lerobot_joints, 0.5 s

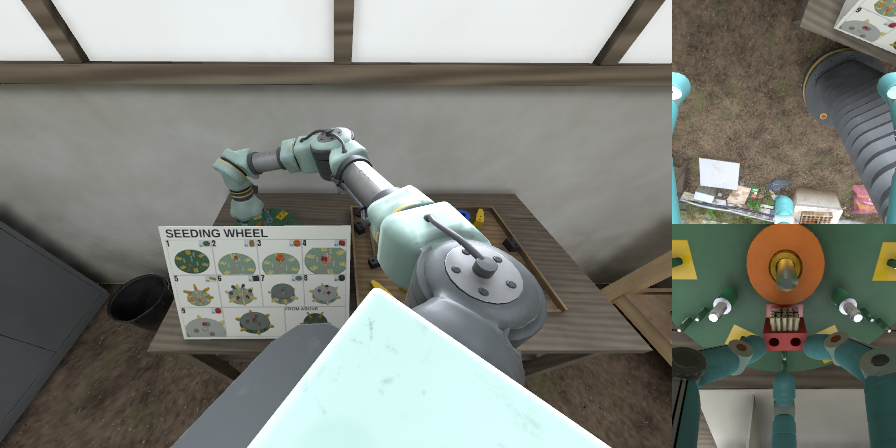R joints 86 35 -102 67 -110 90 -6, 589 -265 891, -6 6 -100, -98 -19 5, 29, tips 0 -24 146, 22 13 146, -16 9 144. L joints 118 35 -94 90 -112 128 -78, 497 190 1208, 0 0 -100, 0 -100 0, 142, tips 0 82 147, 71 -41 147, -71 -41 147. Torso joints 407. Base. Head -50 46. Camera 79 -62 1443, 44 -53 -72, -77 -64 0
{"right_j1.pos": 85.6, "right_j2.pos": 34.6, "right_j3.pos": -102.3, "right_j4.pos": 67.3, "right_j5.pos": -109.6, "right_j6.pos": 90.5, "right_j7.pos": -5.8, "right_grip.pos": 21, "right_thumb_x.pos": 0.0, "right_thumb_y.pos": -24.1, "right_thumb_z.pos": 146.2, "right_index_x.pos": 22.1, "right_index_y.pos": 12.8, "right_index_z.pos": 146.2, "right_middle_x.pos": -15.8, "right_middle_y.pos": 9.3, "right_middle_z.pos": 144.2, "left_j1.pos": 117.9, "left_j2.pos": 35.0, "left_j3.pos": -93.6, "left_j4.pos": 90.4, "left_j5.pos": -112.4, "left_j6.pos": 127.5, "left_j7.pos": -78.3, "left_grip.pos": 100, "left_thumb_x.pos": 0.0, "left_thumb_y.pos": 82.0, "left_thumb_z.pos": 146.6, "left_index_x.pos": 71.1, "left_index_y.pos": -41.1, "left_index_z.pos": 146.5, "left_middle_x.pos": -71.1, "left_middle_y.pos": -41.0, "left_middle_z.pos": 146.5, "t1.pos": 407.1, "forward.pos": 0.0, "left.pos": 0.0, "turn_left.pos": 0.0, "pan.pos": -50.0, "tilt.pos": 46.0}

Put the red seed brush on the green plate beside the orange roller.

{"right_j1.pos": 82.8, "right_j2.pos": 33.9, "right_j3.pos": -101.9, "right_j4.pos": 65.8, "right_j5.pos": -110.0, "right_j6.pos": 87.8, "right_j7.pos": -4.2, "right_grip.pos": 10, "right_thumb_x.pos": 0.0, "right_thumb_y.pos": -19.7, "right_thumb_z.pos": 144.7, "right_index_x.pos": 16.6, "right_index_y.pos": 6.4, "right_index_z.pos": 143.3, "right_middle_x.pos": -15.7, "right_middle_y.pos": 9.4, "right_middle_z.pos": 144.3, "left_j1.pos": 117.9, "left_j2.pos": 35.0, "left_j3.pos": -93.6, "left_j4.pos": 90.5, "left_j5.pos": -112.4, "left_j6.pos": 127.5, "left_j7.pos": -78.3, "left_grip.pos": 100, "left_thumb_x.pos": 0.0, "left_thumb_y.pos": 82.0, "left_thumb_z.pos": 146.6, "left_index_x.pos": 71.1, "left_index_y.pos": -41.1, "left_index_z.pos": 146.5, "left_middle_x.pos": -71.1, "left_middle_y.pos": -41.0, "left_middle_z.pos": 146.5, "t1.pos": 407.1, "forward.pos": 0.0, "left.pos": 0.0, "turn_left.pos": 0.0, "pan.pos": -50.0, "tilt.pos": 45.9}
